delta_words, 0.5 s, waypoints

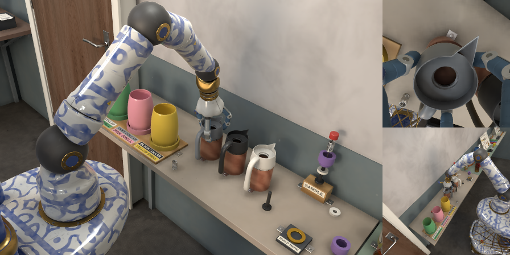R 106 741 1060, 14 98 15, 71 0 -70, 72, tips 0 -45 146, 36 21 146, -39 23 146. Base. Camera 853, 3 57 82, 100 -5 0

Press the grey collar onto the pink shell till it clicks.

R up 18 close 16t500524494i472484489m528482490
